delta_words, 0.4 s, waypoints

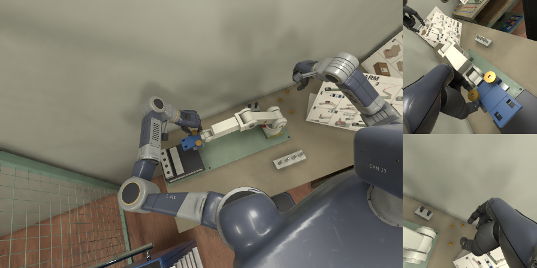R 306 702 511, 0 100 1, -18 -1 98, 19, tips 14 23 124, 15 71 126, 7 43 74, -9 40 66, -22 39 59. L -131 785 356, 0 100 0, -100 0 -8, 10, tips 16 -29 124, 15 -64 126, 6 -45 63, -10 -43 56, -22 -42 51. Base. Camera 1065, -12 91 40, 99 13 0

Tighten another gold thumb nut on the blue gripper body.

R right 0 close 1t500500500i500500500m499500500r500500500l500500499 L left 2 away 1 cw 24 open 1t500501500i500498500m500500500r500500500l500500500 B500500500
